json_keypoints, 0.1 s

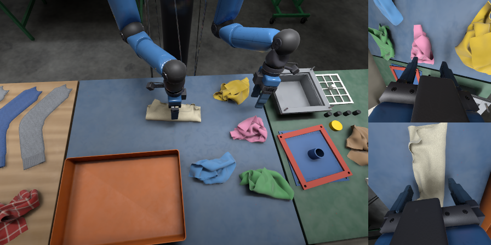R 394 0 62, 2 -1 -100, 100 9 2, 93. L 393 337 141, 35 -1 -94, -93 8 -35, 59. Base. Camera 738 10 704, -39 5 -92, 0 100 6
{"right": {"points": [392.1, 1.5, 181.5, 338.1, -4.6, 60.5, 450.8, 5.2, 62.6]}, "left": {"points": [351.4, 337.9, 253.1, 356.1, 340.4, 126.9, 430.3, 334.3, 154.5]}, "base": [0.0, 0.0, 0.000]}

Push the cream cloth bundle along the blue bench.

{"right": {"points": [396.5, 5.4, 180.2, 340.6, 3.3, 59.9, 453.6, 6.9, 60.5]}, "left": {"points": [353.9, 346.9, 255.8, 357.5, 347.1, 129.4, 432.1, 345.6, 156.5]}}
